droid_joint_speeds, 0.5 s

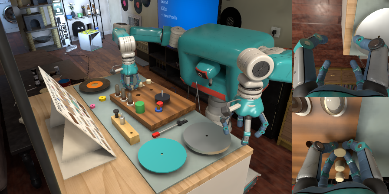R joints 94 60 -70 108 -80 92 24, 457 -198 61, 0 0 -100, -72 -70 0, 19, tips 0 -15 123, 15 0 123, 0 17 123, -18 0 123. L joints 87 84 -60 97 -76 102 -15, 470 403 135, 1 0 -100, 64 -77 1, 70, tips 0 42 123, 42 0 123, 0 -42 123, -42 0 123. Torso joints 275. Base. Camera 1015 682 584, -52 -70 -49, -78 62 -6

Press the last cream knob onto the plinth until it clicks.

[-0.03, -0.01, -0.02, 0.00, -0.04, -0.03, 0.00, 0.99, 0.000, 0.026, -0.023, -0.032, -0.001, -0.034, 0.002, -0.031, -0.037, 0.031, -0.002, -0.038, 0.00, 0.00, 0.00, -0.01, 0.00, 0.00, 0.00, 0.44, 0.000, 0.000, 0.000, 0.000, 0.000, 0.000, 0.000, 0.000, 0.000, 0.000, 0.000, 0.000, 0.000, 0.000, 0.000, 0.000]
